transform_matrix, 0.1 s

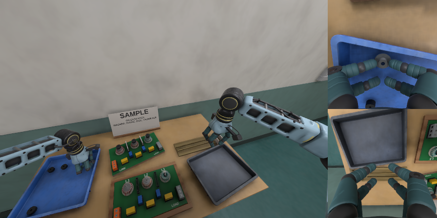R 415 -304 176, 0 0 -100, -9 100 0, 24, tips 19 -20 131, 19 20 131, -19 20 131, -19 -21 131. L 514 326 -1, 0 0 -100, -97 -23 0, 19, tips 19 18 109, 19 -17 109, -19 -11 106, -19 11 106. Base. Camera 140 -16 588, 80 -15 -58, -19 -98 0
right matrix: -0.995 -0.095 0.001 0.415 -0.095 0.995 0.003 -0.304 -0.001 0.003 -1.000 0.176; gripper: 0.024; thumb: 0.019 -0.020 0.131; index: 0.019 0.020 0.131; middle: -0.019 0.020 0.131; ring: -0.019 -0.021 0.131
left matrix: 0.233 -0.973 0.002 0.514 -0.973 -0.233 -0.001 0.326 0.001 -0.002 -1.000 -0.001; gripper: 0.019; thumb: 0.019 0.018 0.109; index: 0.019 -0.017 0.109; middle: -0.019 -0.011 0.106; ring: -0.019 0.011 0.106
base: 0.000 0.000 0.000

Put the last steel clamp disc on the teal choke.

right matrix: -0.995 -0.095 0.001 0.415 -0.095 0.995 0.004 -0.304 -0.001 0.003 -1.000 0.176; index: 0.019 0.021 0.131
left matrix: 0.233 -0.973 0.002 0.513 -0.973 -0.233 0.000 0.325 0.001 -0.002 -1.000 0.030; gripper: 0.004; thumb: 0.019 0.013 0.106; index: 0.019 -0.009 0.104; ring: -0.019 0.009 0.106
